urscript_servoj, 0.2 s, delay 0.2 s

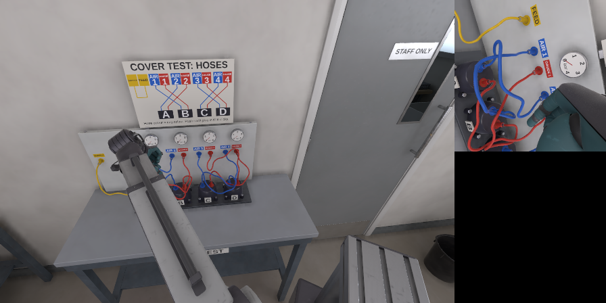R joints 28 105 78 -29 -81 -1, 529 -370 1149, -42 -27 -87, 74 -65 -16, 21, tips 15 20 122, 15 75 123, 6 37 87, -9 31 78, -18 32 71. Torso joints 699. Base. Head -64 35. Camera -8 91 1696, 35 -74 -58, -90 -43 0
servoj([0.4944, 1.8410, 0.078, -0.5041, -1.4095, -0.0111])
rq_move(198)
set_thumb([0.015, 0.020, 0.122])
set_index([0.015, 0.075, 0.123])
set_middle([0.006, 0.037, 0.087])
set_ring([-0.009, 0.031, 0.078])
set_little([-0.018, 0.032, 0.071])
set_torso([0.699])
set_base([0.000, 0.000, 0.0000])
set_head([-1.1230, 0.6149])

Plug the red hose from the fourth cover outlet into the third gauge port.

servoj([0.4527, 1.8285, 0.081, -0.5175, -1.3865, -0.2777])
rq_move(197)
set_index([0.015, 0.074, 0.123])
set_middle([0.006, 0.037, 0.086])
set_little([-0.018, 0.032, 0.072])
